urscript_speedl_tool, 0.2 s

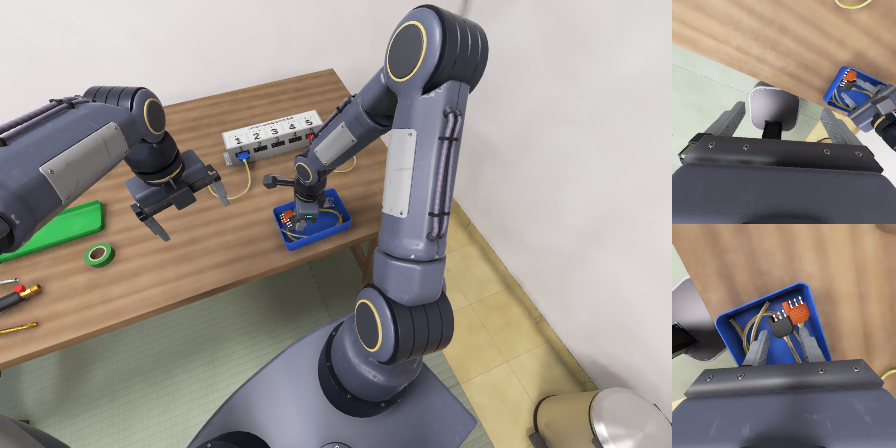R -95 676 452, -25 97 5, -12 -8 99, 43. L -263 477 324, 0 100 0, 76 0 65, 110. Base. Head -40 57. Camera 1530, 0 84 54, 100 0 0

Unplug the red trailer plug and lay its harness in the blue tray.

speedl(in_tool([0.009, 0.004, -0.039, -0.02, -0.01, 0.08]), a=5) # right
rq_move(154) # right
speedl(in_tool([0.000, 0.000, 0.000, 0.00, 0.00, 0.00]), a=5) # left
rq_move(0) # left
set_base([0.000, 0.000, 0.00])
set_head([0.00, 0.00])
